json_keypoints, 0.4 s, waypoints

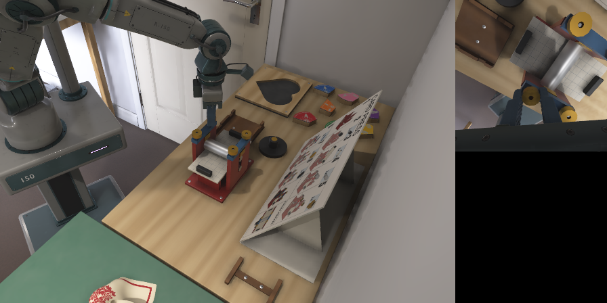R 372 399 161, 0 -1 -100, 87 -50 0, 24. Base. Camera 963 10 753, -56 42 -71, 58 82 3
{"arm": {"points": [372.6, 399.4, 280.6, 353.0, 409.7, 160.6, 391.5, 387.6, 160.6]}, "base": [0.0, 0.0, 0.000]}

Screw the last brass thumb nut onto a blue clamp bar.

{"arm": {"points": [371.8, 400.7, 280.7, 367.5, 408.2, 160.6, 376.1, 390.2, 160.9]}}
